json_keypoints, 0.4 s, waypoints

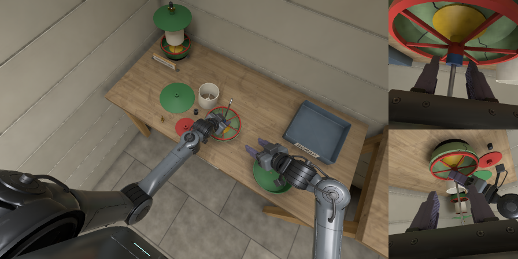R 499 -68 234, 35 61 -71, -87 50 0, 50. L 594 100 105, 72 -19 -67, 25 97 0, 46. Base. Camera 207 30 907, 31 20 -93, 54 -84 0
{"right": {"points": [457.0, -141.1, 319.0, 529.2, -85.0, 233.8, 468.4, -50.3, 233.9]}, "left": {"points": [508.0, 123.1, 184.7, 602.7, 132.0, 104.4, 586.0, 68.5, 104.6]}, "base": [0.0, 0.0, 0.000]}

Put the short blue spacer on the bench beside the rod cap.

{"right": {"points": [457.1, -141.0, 319.2, 529.3, -84.9, 234.0, 468.5, -50.1, 234.1]}, "left": {"points": [508.0, 123.1, 185.0, 597.5, 113.3, 104.6, 590.7, 87.6, 104.6]}, "base": [0.0, 0.1, 0.000]}
